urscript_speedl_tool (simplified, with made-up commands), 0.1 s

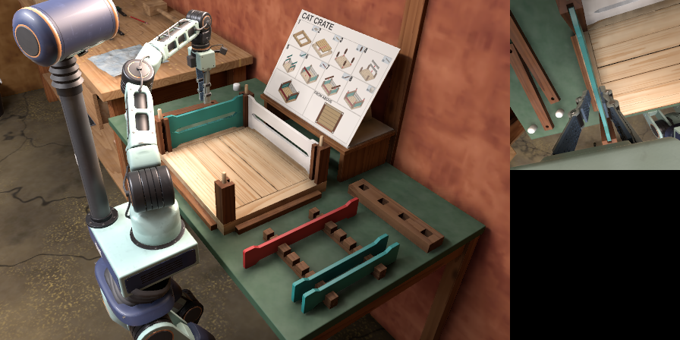R -185 781 1553, 1 100 -1, 55 -2 -83, 23. Base. Camera 1001, 0 58 81, 100 0 0

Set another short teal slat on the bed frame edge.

speedl(in_tool([0.000, 0.000, 0.000, 0.00, 0.00, 0.00]), a=5)
rq_move(212)
set_base([-0.001, -0.022, 0.00])
